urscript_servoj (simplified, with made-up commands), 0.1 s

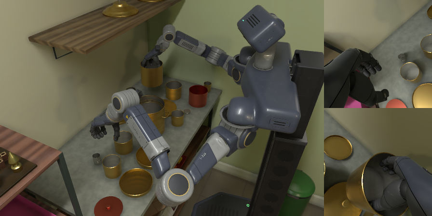R joints 52 82 -59 82 62 -92 23, 571 -324 262, -12 -1 -99, 99 -6 -12, 88, tips 13 10 127, 22 113 120, 4 112 127, -14 109 121, -28 76 109. L joints 58 85 -61 94 75 -84 17, 539 267 289, 0 0 -100, -97 24 0, 43, tips 15 -18 124, 21 -75 125, 4 -76 125, -12 -76 122, -28 -78 110. Torso joints 523. Base. Camera 101 940 970, 26 -77 -58, -95 -31 -1
right: servoj([0.9051, 1.4349, -1.0260, 1.4263, 1.0792, -1.6038, 0.4066])
right: rq_move(22)
right: set_thumb([0.013, 0.010, 0.127])
right: set_index([0.022, 0.113, 0.120])
right: set_middle([0.004, 0.112, 0.127])
right: set_ring([-0.014, 0.109, 0.121])
right: set_little([-0.028, 0.076, 0.109])
left: servoj([1.0117, 1.4889, -1.0591, 1.6398, 1.3074, -1.4673, 0.3016])
left: rq_move(141)
left: set_thumb([0.015, -0.018, 0.124])
left: set_index([0.021, -0.075, 0.125])
left: set_middle([0.004, -0.076, 0.125])
left: set_ring([-0.012, -0.076, 0.122])
left: set_little([-0.028, -0.078, 0.110])
set_torso([0.523])
set_base([0.000, 0.000, 0.0000])

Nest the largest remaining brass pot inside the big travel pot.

right: servoj([0.8449, 1.4496, -1.0270, 1.5253, 1.0928, -1.6568, 0.5115])
right: rq_move(0)
right: set_thumb([0.017, -0.029, 0.115])
right: set_index([0.024, 0.125, 0.114])
right: set_middle([0.004, 0.125, 0.122])
right: set_ring([-0.019, 0.123, 0.114])
right: set_little([-0.027, 0.076, 0.109])
left: servoj([1.0123, 1.4890, -1.0583, 1.6403, 1.3080, -1.4677, 0.3015])
left: rq_move(140)
left: set_thumb([0.015, -0.017, 0.124])
left: set_ring([-0.012, -0.077, 0.122])
left: set_little([-0.028, -0.079, 0.110])
set_base([0.000, 0.000, -0.0001])
